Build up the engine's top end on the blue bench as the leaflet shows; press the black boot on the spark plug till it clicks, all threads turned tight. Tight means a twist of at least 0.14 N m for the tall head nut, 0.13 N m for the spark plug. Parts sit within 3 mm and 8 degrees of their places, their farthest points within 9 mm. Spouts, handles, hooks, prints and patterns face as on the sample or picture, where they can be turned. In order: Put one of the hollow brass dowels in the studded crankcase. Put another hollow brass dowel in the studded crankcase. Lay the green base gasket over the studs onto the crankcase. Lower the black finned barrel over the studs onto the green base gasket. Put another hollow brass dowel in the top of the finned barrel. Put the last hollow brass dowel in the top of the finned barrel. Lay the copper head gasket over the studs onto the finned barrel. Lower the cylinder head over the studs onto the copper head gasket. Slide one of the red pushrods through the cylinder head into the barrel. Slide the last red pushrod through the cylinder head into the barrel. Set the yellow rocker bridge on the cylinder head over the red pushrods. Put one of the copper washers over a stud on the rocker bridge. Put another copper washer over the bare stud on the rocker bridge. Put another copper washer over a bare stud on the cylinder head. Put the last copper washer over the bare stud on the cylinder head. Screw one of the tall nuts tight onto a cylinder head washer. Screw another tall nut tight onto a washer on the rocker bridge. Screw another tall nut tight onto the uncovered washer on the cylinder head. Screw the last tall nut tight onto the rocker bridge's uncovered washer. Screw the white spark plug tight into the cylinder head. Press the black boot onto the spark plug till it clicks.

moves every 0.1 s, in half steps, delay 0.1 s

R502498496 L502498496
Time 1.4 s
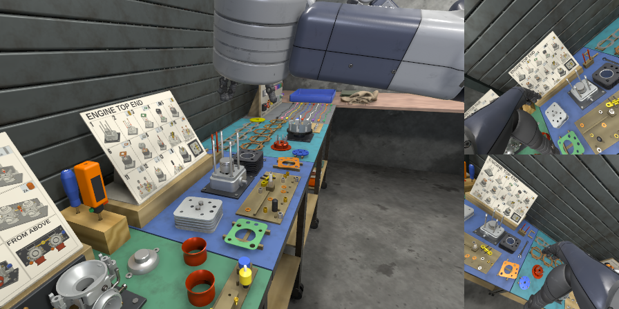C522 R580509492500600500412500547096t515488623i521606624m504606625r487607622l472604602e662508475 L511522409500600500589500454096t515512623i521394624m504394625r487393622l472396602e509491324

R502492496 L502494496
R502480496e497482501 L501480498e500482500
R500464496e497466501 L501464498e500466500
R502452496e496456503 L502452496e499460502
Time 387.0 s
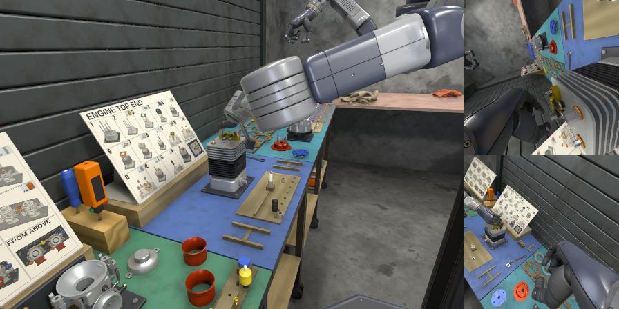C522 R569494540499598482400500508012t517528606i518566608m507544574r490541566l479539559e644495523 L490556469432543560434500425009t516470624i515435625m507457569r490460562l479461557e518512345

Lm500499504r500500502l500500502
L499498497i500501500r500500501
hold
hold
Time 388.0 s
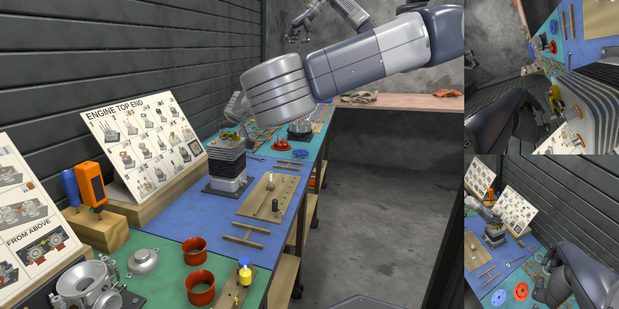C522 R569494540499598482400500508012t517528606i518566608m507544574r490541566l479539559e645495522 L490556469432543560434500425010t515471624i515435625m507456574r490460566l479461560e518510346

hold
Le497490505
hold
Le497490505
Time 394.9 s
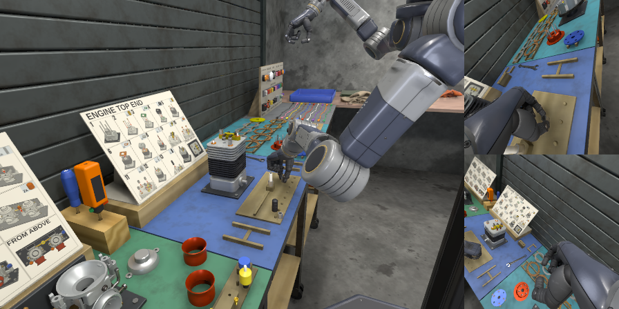C522 R569494540499598482400500508012t517528606i518566608m507544574r490541566l479539559e644495522 L543605461500600500538500407001t515465624i516442625m507456573r490460565l478461559e547550358

Lm500500497r500500497l501499498
Lt502487496m500500497l501500498
L501496498m500500497r500500497l500500498
L501480498m500500497r500500497l500500498e488492503
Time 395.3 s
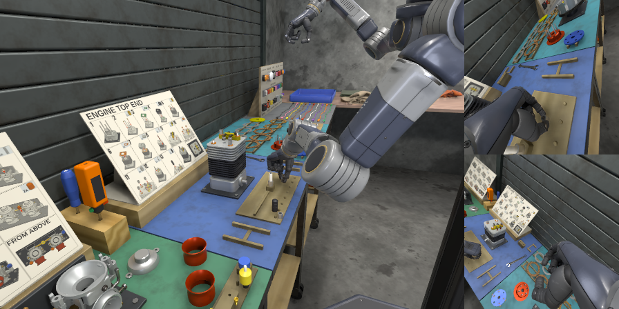C522 R569494540499598482400500508012t517528606i518566608m507544574r490541566l479539559e644495522 L543605461500600500538500407001t515464624i516442625m507456569r490460561l479460555e547550358

L501458498e481488502
L499432497m500500497r500499498l500499498e479484503
L502410496e475480506
L502398496m500500497r500499498l500499498e471474510
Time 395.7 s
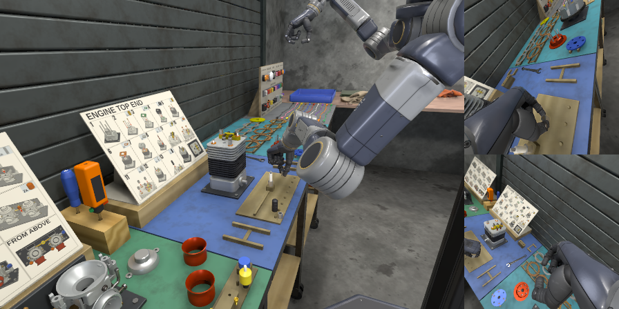C522 R569494540499598482400500508012t517528606i518566608m507544574r490541566l479539559e644495523 L543597461500600500538501407001t515464624i516442625m507456566r490460558l479460553e544548358

L499394497502500501500e466470515
L488394497e464464516
L471400495m500499499r499499499l500499499e462460515
L445416494503500499500e463458504
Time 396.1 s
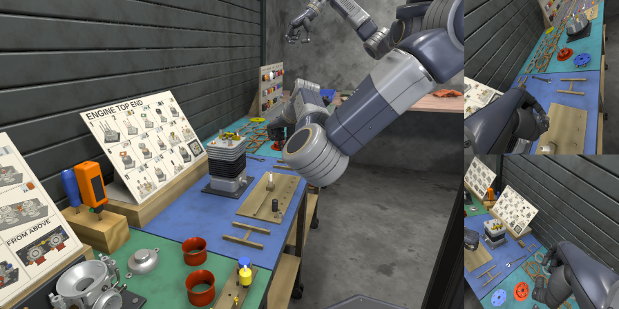C522 R569494540499598482400500508012t517528606i518566608m507544574r490541566l479539559e644495522 L541574461499600501538502407001t515464624i516442625m507456563r491459557l478459551e537541360

L422434492
L406454488r500498500
L400470487502500501500
L397476488
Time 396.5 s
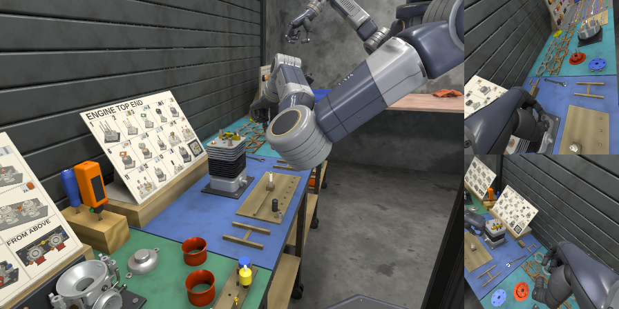C522 R569494540499598482400500508012t517528606i518566608m507544574r490541566l479539559e644495522 L525559459499600502538502407001t515464624i516442625m507455563r490458556l478458551e530533359

L397476488
L397478488502500501500e477466498
L399478489e478464500
L403480489e483468507
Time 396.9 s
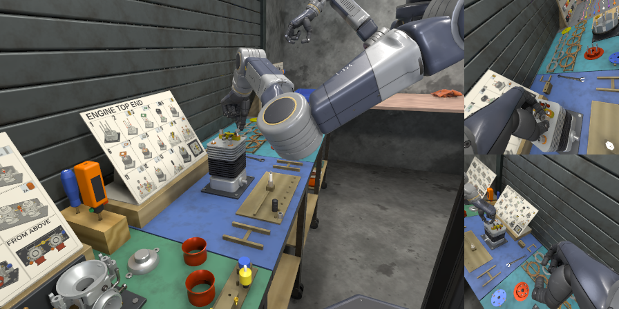C522 R569494540499598482400500508012t517528606i518566608m507544574r490541566l479539559e645495522 L502554457499600503538503407001t515464624i516442625m507455563r490457556l478458551e525527357

L414486490504500502500e488474512
L442508492
L472532493
L493540497
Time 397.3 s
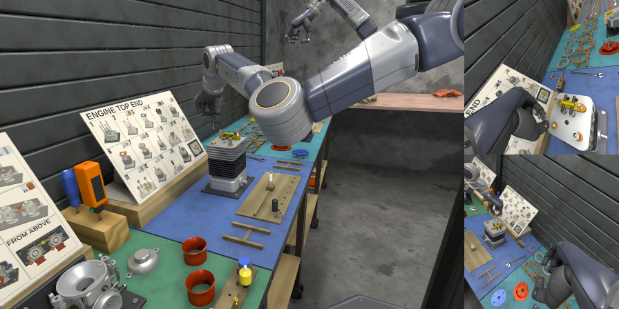C522 R568494540499598482400500508012t517528606i518566608m507544574r490541566l479539559e645495522 L483552456499600505538505408001t515464624i516442625m507455563r490457556l478458551e522521359

L501532498
L502518496
L502506496
hold
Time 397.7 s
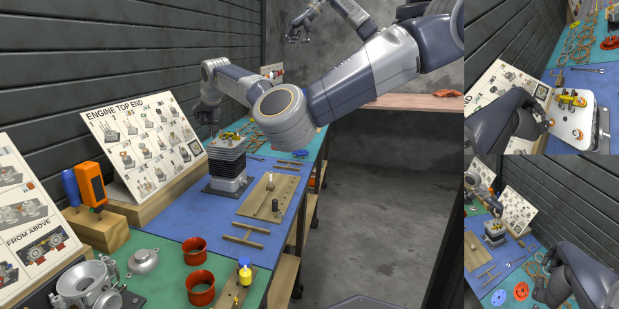C522 R569494540499598482400500508012t517528606i518566608m507544574r490541566l479539559e645495522 L482559455498600505538505408001t515464624i516442625m507455563r490457556l478458551e524524359

hold
L502498496499500502500
hold
L503500495
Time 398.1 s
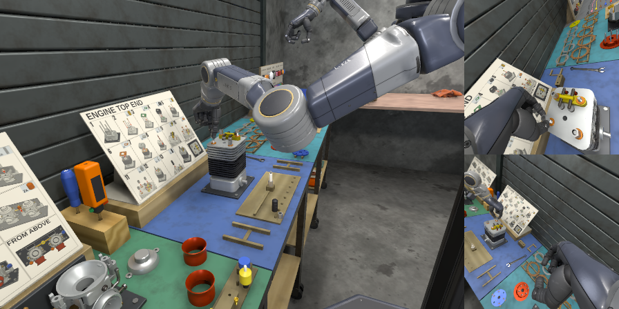C522 R569494540499598482400500508012t517528606i518566608m507544574r490541566l479539559e645495522 L482559455498600504538505408001t515464624i516442625m507455563r490457556l478458551e524525359

L502506496
L502510496
L502510496
L501508498
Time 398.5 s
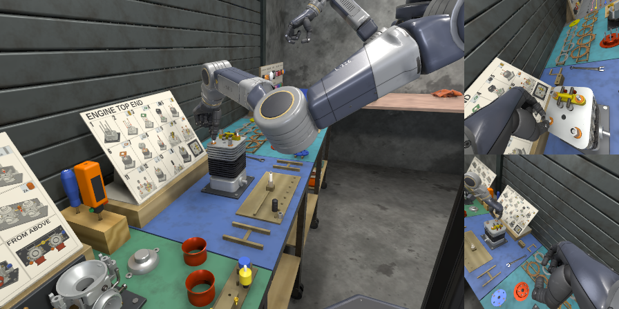C522 R569494540499598482400500508012t517528606i518566608m507544574r490541566l479539559e645495522 L482561455498600504538505408001t515464624i516442625m507455563r490457556l478458551e524525359

L501508498
L504506497
hold
hold
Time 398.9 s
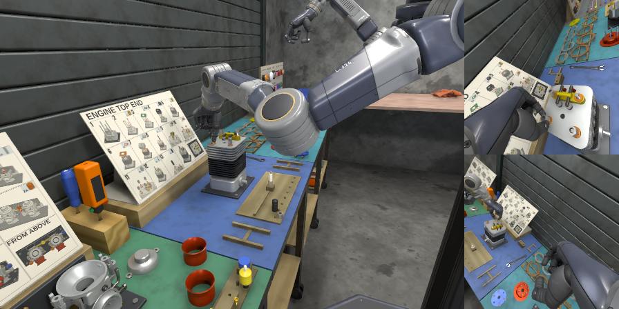C522 R569493540499598482400500508012t517528606i518566608m507544574r490541566l479539559e645495522 L482562455497600504538505408001t515464624i516442625m507455563r490457556l478458551e525526359

L501498498495500497500t502490497i502510497
L500494500491500496500t501497499i501503499
L496494498493500497500t500501500i500499500
L495494493t500502500i500498500
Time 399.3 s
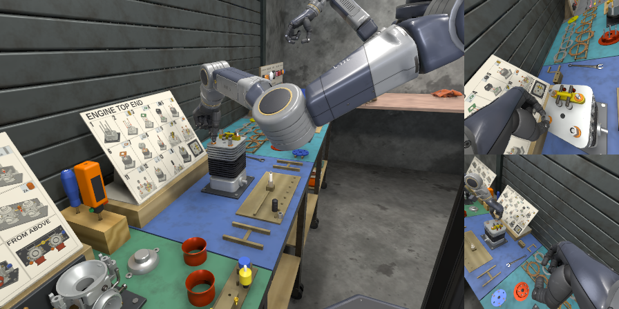C522 R569494540499598482400500508012t517528606i518566608m507544574r490541566l479539559e645495522 L482562455500600500538500407002t515465624i516441625m507455563r490457556l478458551e524524361

L488496479500502500500t499502500i499498500
L491496469
L522498486502502501500t500501500
L549500513t500501500m500500502r500501502l500501501e504506497
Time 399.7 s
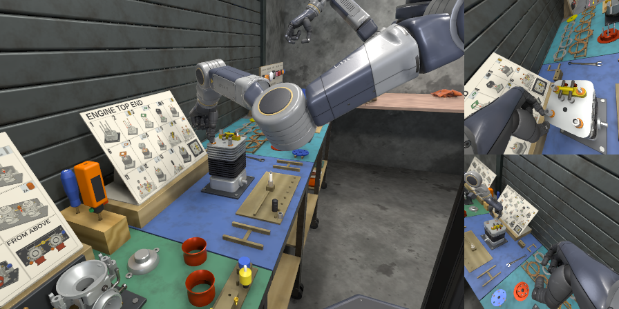C522 R569494540499598482400500508012t517528606i518566608m507544574r490541566l479539559e645495522 L481561451500600500537500407006t515467624i515438625m507455563r490457556l478458551e524524359

L540500537
L515500547498506499500t500501500i501509498
L466496519t500501500m500500502r500500502l501501502
L444500487t500501500i500499500m499499504r500501505l501502503
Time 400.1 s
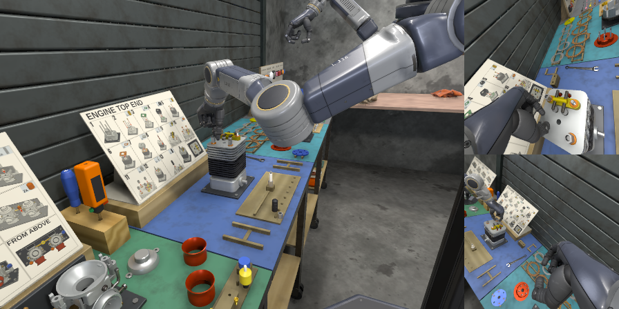C522 R569493540499598482400500508012t517528606i518566608m507544574r490541566l479539559e645495522 L484561459499600499535500406007t515468624i515438625m507455564r490458558l478459552e524523363

L461500457t497500500i500499500m499501506l501501505
L488500446502500501500m500502504r500502503
L529502472t492497499m500502503r500501501l500500502
L557500510500504500500t498499500m500500502r500500502l500500502
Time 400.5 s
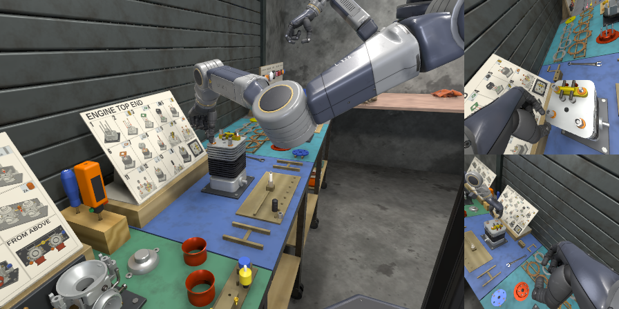C522 R568494540499598482400500507012t517528606i518566608m507544574r490541566l479539559e644495523 L480562452500600500535500406008t516470624i516437625m507456570r490459563l479460557e523523360

L543498536i500501500m500500502r500500502
L519498549t501500500i501507499m500500502
L468496520499502502500m500500502l500500501
L444500487500502500500i500501500m500500502r500500501
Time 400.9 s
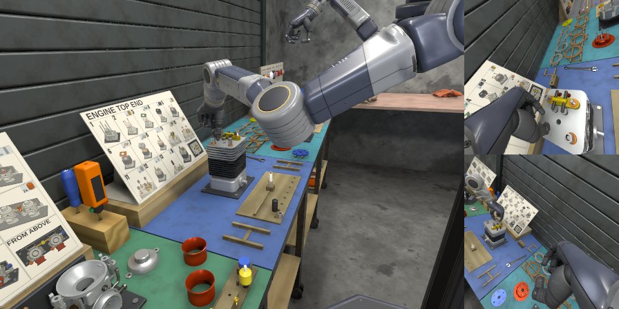C522 R569493540498598482400500508012t517528606i518566608m507544574r490541566l479539559e645495522 L485561459500600500533500406008t515469624i515437625m507457572r490459565l478460558e524524363

L460500459e492492480
L488500446502502501500t491496499
L531500473t494497499
L558500508500502500500t499499500l501500501
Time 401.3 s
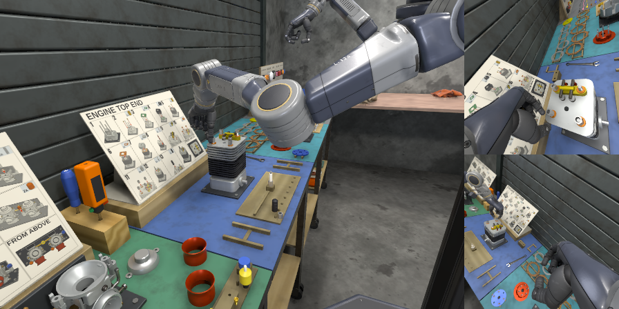C522 R568494540499598482400500507012t517528606i518566608m507544574r490541566l479539559e644495523 L480562451500600500532500405008t515470624i515437625m507457573r490459565l478461559e523522360

L544498537
L521500550498504499500
L468496520499504502500
L444498487
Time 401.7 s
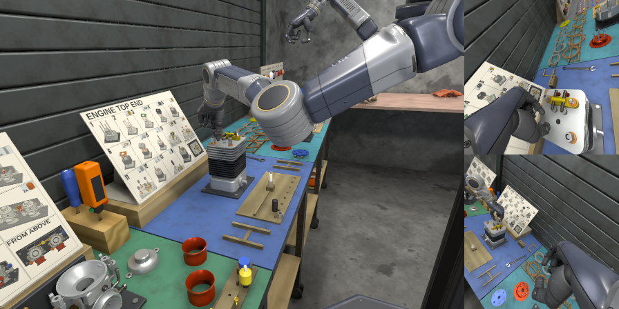C522 R569493540498598482400500508012t517528606i518566608m507544574r490541566l479539559e645495522 L485562459499600499530499405008t515469624i515437625m507457574r490459566l479461560e524523363

L458500458t497499500
L487500447502500501500
L533500473t494497499
L559498506500502500500t499499500e505512489
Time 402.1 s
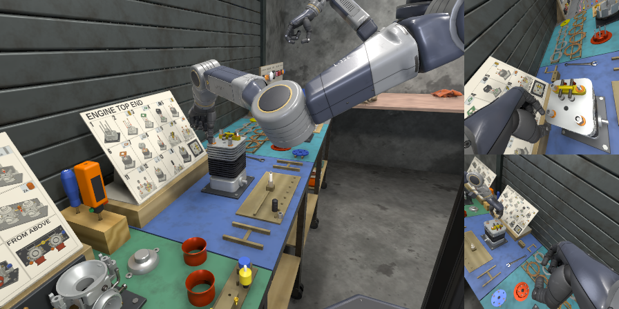C522 R568494540499598482400500507012t517528606i518566608m507544574r490541566l479539559e644495523 L480562452500600500529500404008t515470625i515437625m507457574r490459566l479461560e523523361

L544498534i500501500e499494520
L520500547498506499500i501508499
L468496520
L443498490i500501500
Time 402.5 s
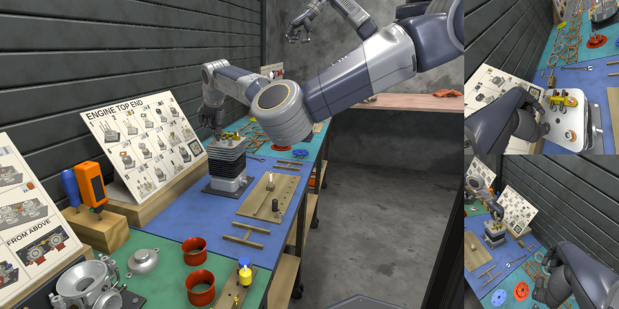C522 R569493540498598482400500508012t517528606i518566608m507544574r490541566l479539559e645495522 L485562459499600499527499404008t515469625i515437626m507457574r490459566l479461560e524523363

L458500462502502501500
L487500447t491496499
L532500471t495496499
L560498504500502500500t499499500
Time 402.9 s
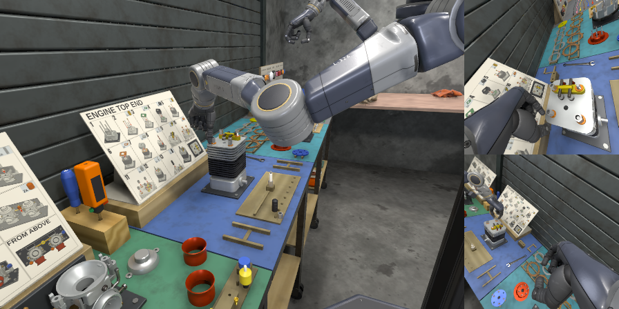C522 R568494540499598482400500507012t517528606i518566608m507544574r490541566l479539559e644495523 L480562452500600500527500404008t515470625i515437626m507457574r490459566l479461560e523522361

L545496535
L523500549i501508498
L469496523500502500500t501500500
L443500490i500500499e489472519
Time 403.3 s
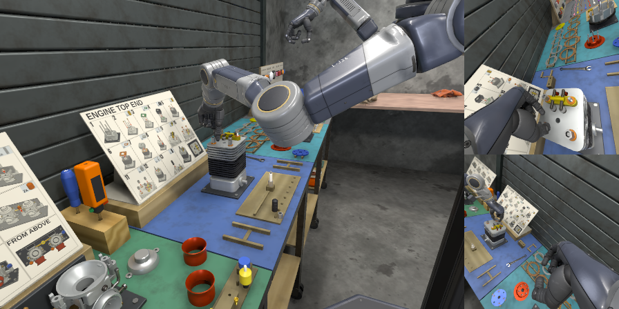C522 R569493540498598482400500508012t517528606i518566608m507544574r490541566l479539559e645495522 L485562459500600499525499403008t514470625i515437625m507457574r490459566l479461560e524523363

L456500461502502501500t497499499i500499500
L485500448t491496498
L532500471500502500500t494496499
L559498502500504500500t499499500
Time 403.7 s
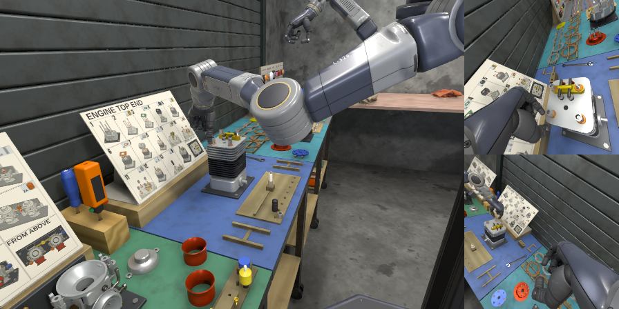C522 R568494540499598482400500507012t517528606i518566608m507544574r490541566l479539559e644495523 L479562452500600500524500403008t515470624i515437625m507457574r490459566l479461560e523522361

L547496531
L522500546i501508499
L469496523
L444500493500502500500i500501500
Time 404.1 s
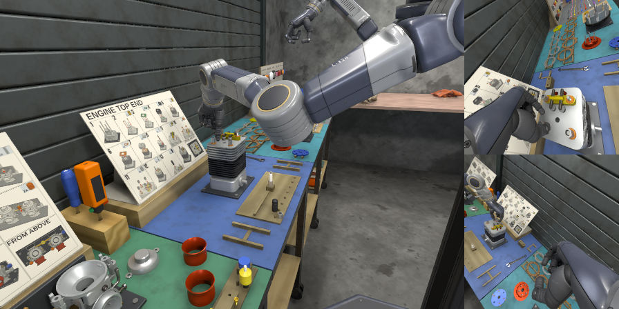C522 R569493540498598482400500508012t517528606i518566608m507544574r490541566l479539559e645495522 L485562459500600500522500403008t515469625i515436625m507457574r490459566l479461560e524523363

L457500464
L485500448501502503500
L530500470t495497499e502516463
L559498502500502500500t499499499
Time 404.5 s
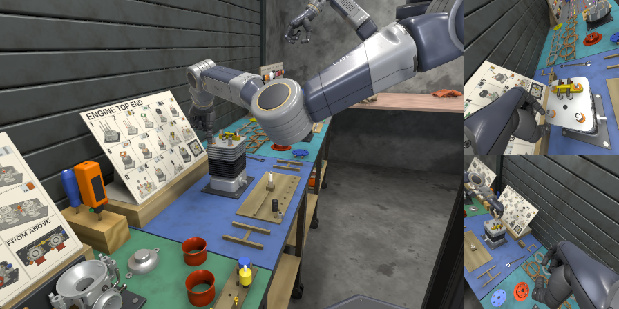C522 R568494540499598482400500507012t517528606i518566608m507544574r490541566l479539559e644495523 L480562452500600500521500402008t515470625i515437625m507457574r490459566l479461560e523522362

L547498531
L522500546i501508499
L469496523500502500500
L443498495500504500500i500501500
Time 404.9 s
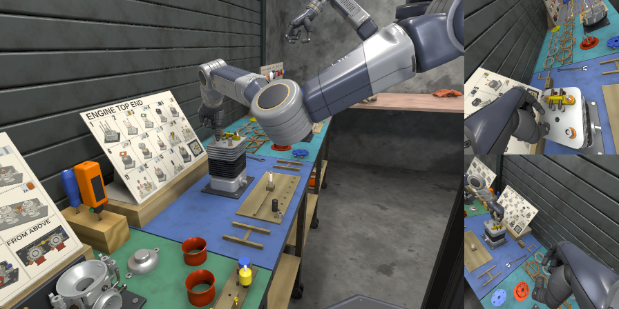C522 R569493540498598482400500508012t517528606i518566608m507544574r490541566l479539559e645495522 L485562459500600499520499402008t515469624i515437626m507457574r490459566l479461560e523523364

L456500463t497499500
L481502447t491498500
L526504468502502501500t492497500i500499500
L558500499t498499500e506518478
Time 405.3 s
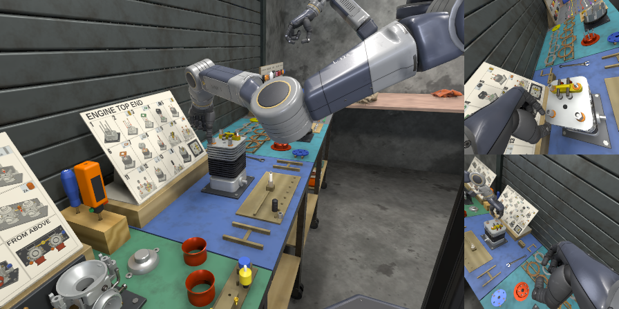C522 R568494540499598482400500507012t517528606i518566608m507544574r490541566l479539559e644495523 L479562452500600499519500402008t516470624i515437626m507457574r490459566l479461560e523522363

L548498530500502500500
L523498544499504497500t501500500i501508499
L473496525i500503499
L443498495500502500500
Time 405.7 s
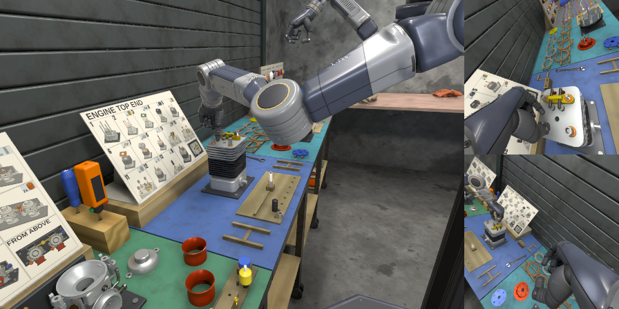C522 R569493540498598482400500508012t517528606i518566608m507544574r490541566l479539559e645495522 L485562459500600500517500401008t515469624i515436626m507457574r490459566l479461560e523523364

L455500465502502501500
L482500449t491496499
L530502470500502500500t495497499
L561498498t499499500
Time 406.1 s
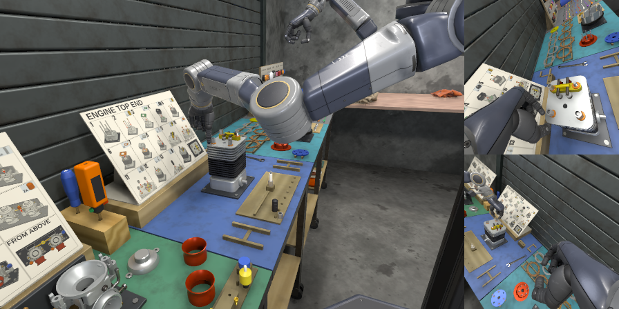C522 R568494540499598482400500507012t517528606i518566608m507544574r490541566l479539559e644495523 L479562452500600500516500401008t515470624i515437625m507457574r490459566l479461560e523522363

L549498528500504500500i500501500
L523500544i501508499
L472496526500502500500e491468542
L443498499i500501500
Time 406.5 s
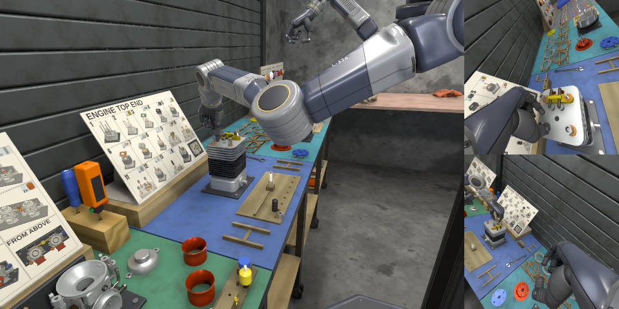C522 R569493540498598482400500508012t517528606i518566608m507544574r490541566l479539559e645495522 L485562459500600500514500401008t515470625i515437625m507457574r490459566l479461560e524523364

L452500479502502501500
L473502469t491497499
L488502479t489494498
Lt497498499
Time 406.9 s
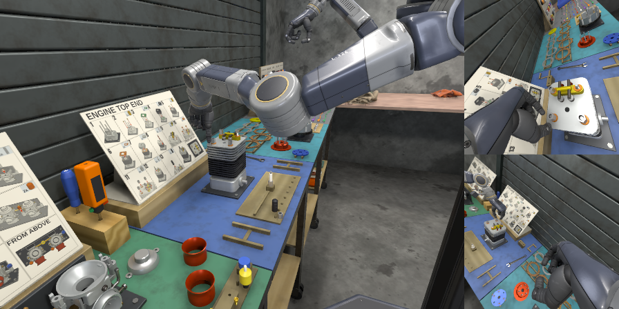C522 R568494540499598482400500507012t517528606i518566608m507544574r490541566l479539559e644495523 L478562455500600500513500401008t517470625i515437625m507457574r490459566l479461560e523520366

Lt499500500
L508496497
hold
L500500496499500502500
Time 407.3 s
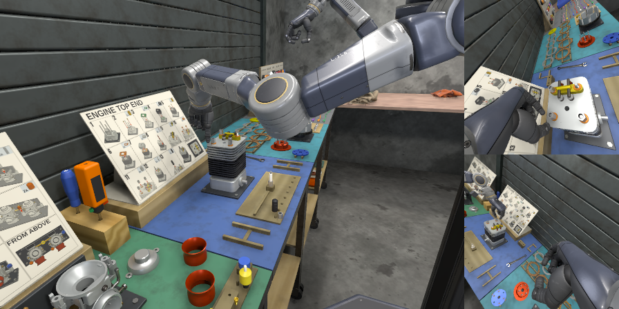C522 R569494540499598482400500508012t517528606i518566608m507544574r490541566l479539559e645495522 L478562455499600500513500401008t515470624i515437625m507457574r490459566l479461560e522520365

L502500496499504515500
L508500497500506529500
L512500497499506535500
L513498500499508535500
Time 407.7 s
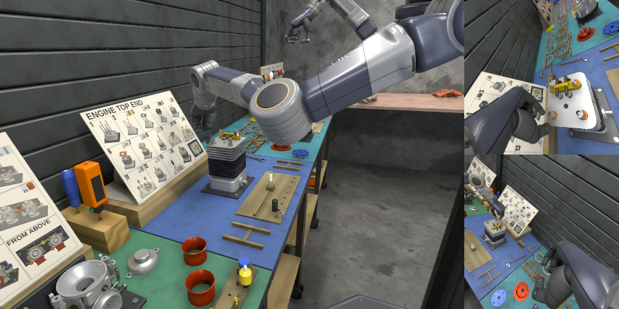C522 R568494540499598482400500507012t517528606i518566608m507544574r490541566l479539559e644495523 L478562455485599499510501400008t515470624i515437625m507457574r490459566l479461560e523522362

L512500499499508535500
L510502498501508536500e505512476
L510502498501508536500
L511502496499508535500
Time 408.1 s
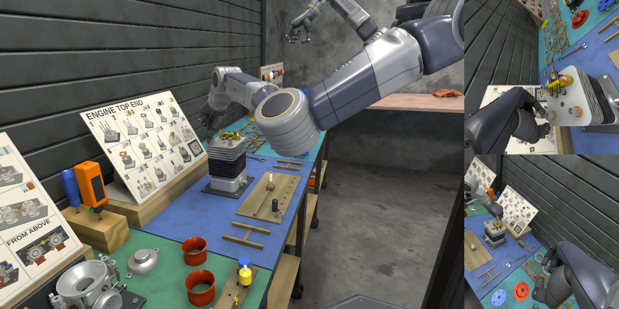C522 R569493540499598482400500508012t517528606i518566608m507544574r490541566l479539559e645495522 L480562455458591500503502400008t515470624i515437625m507457574r490459566l479461560e524526357

L511502496499508535500
L510502498499506535500
L510502498499506535500
L510504498500508533500
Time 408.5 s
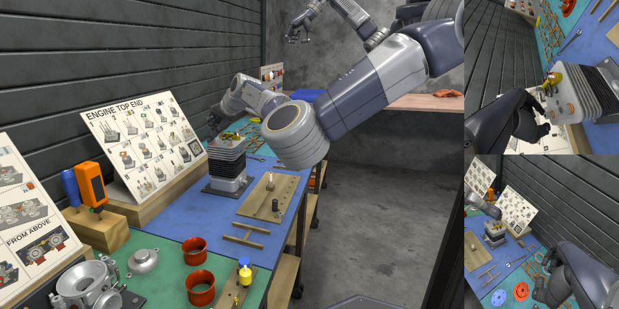C522 R569494540499598482400500508012t517528606i518566608m507544574r490541566l479539559e645495522 L481563455436577502497500400008t515470624i515437625m507457574r490459566l479461560e527530353

L511502496501514525500
L512500494503522517500
L511500492503524512500
L509502491502522510500
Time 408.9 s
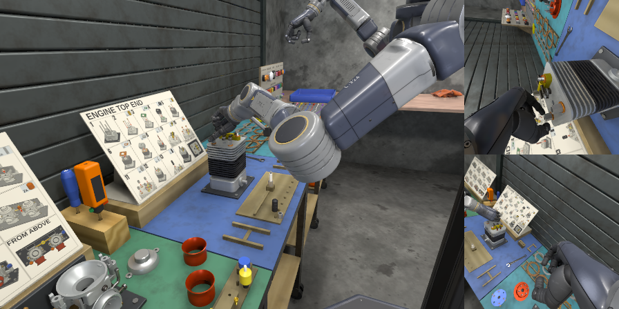C522 R569494540499598482400500508012t517528606i518566608m507544574r490541566l479539559e644495523 L483563455424564512484500401008t515470624i515437625m507457574r490459566l479461560e530534348

L505502494502514505500
L501500498
L498500499
hold
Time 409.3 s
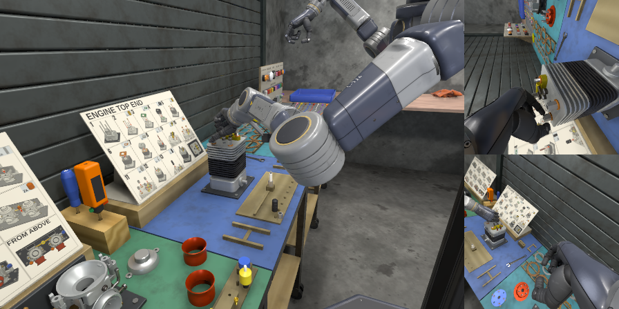C522 R569493540499598482400500508012t517528606i518566608m507544574r490541566l479539559e644495522 L483563455423561519476500403008t515470624i515437625m507457574r490459566l479461560e530533344

hold
L502498496
Lt500496500i500504500
Lt500495500i500505500
L501500498i501505500
Lt500496500i501506500
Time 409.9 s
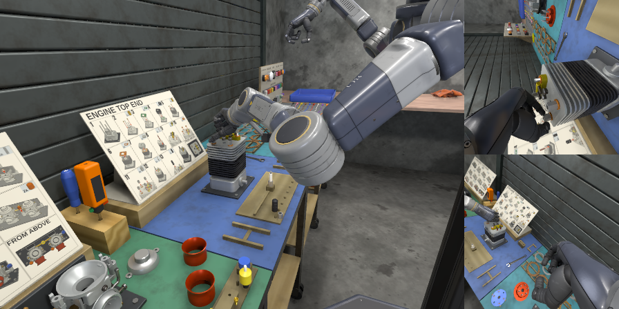C522 R569493540499598482400500508012t517528606i518566608m507544574r490541566l479539559e645495522 L483563455423561519476500403004t515467624i515440626m507457574r490459566l479461560e530533344

L502500496t501492497i502509497
Lt503476490i504524489m500500498r500500498l500500498
Lt505462480i507536478m500500497r500500497
Lt506460477i508540474m500500497l500500497
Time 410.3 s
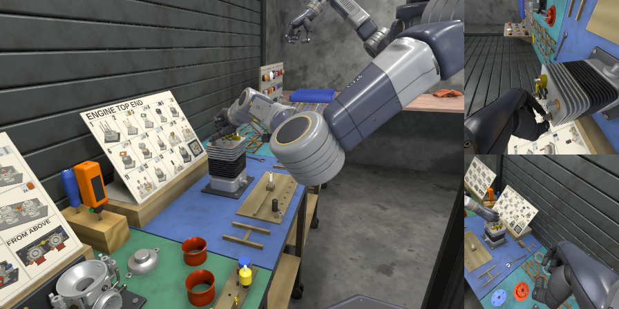C522 R569494540499598482400500508012t517528606i518566608m507544574r490541566l479539559e644495523 L483563455423561519476500403001t515465624i517442626m507457573r490459565l479461559e530533344

Lm500500497r500500497
Lm500500497r500500497l501500498
Lm500500497l501499498
Lm500500497r500500497l501499498
